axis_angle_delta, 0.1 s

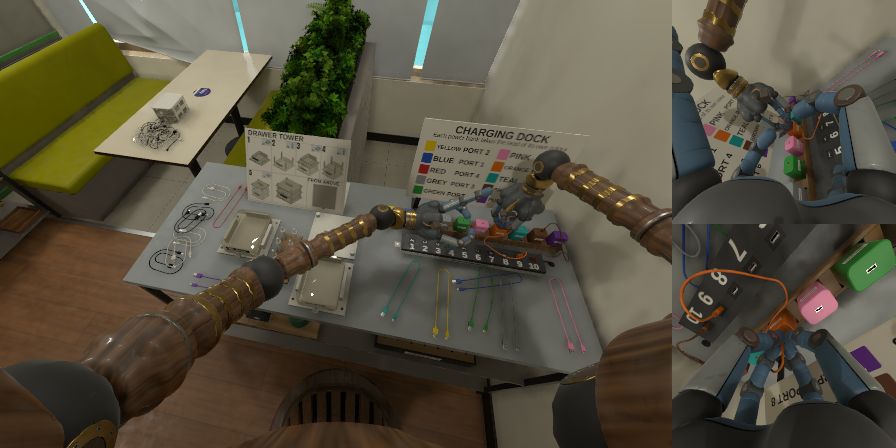R 681 -617 97, 2 -5 -100, 98 -17 3, 1, tips 0 -11 178, 10 2 178, -3 9 179, -15 -3 178. L 596 -430 209, -10 -100 0, -100 10 0, 40, tips 0 29 163, 146 0 157, 0 -30 163, -146 0 158. Base. Head 0 54. Camera 111 -5 884, 58 0 -81, 0 -100 0

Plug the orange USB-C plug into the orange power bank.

right position: 0.0 0.1 -0.1; thumb: 0.0 0.4 -0.3; index: -0.8 -0.2 -0.6; middle: 0.3 -1.1 -0.7; ring: 0.9 0.3 -0.6
left position: -0.4 1.2 -0.3; rotation: 0.48 -0.85 -0.20 3.7; gripper: 3.4; thumb: 0.0 -0.4 0.0; index: 0.0 0.0 0.0; middle: 0.0 0.4 0.0; ring: 0.0 0.0 0.0
base: 0.0 0.0 0.0
head: 0.0 0.1
